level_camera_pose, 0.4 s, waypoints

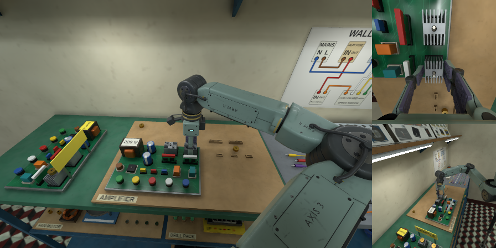R 19 440 418, 0 100 0, 6 0 100, 45. Base. Head 4 38. Camera 504, 0 62 79, 100 0 0
R505610354500600500506500600045 B500500500 E500500

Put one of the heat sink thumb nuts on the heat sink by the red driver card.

R505608354500600500507500600045
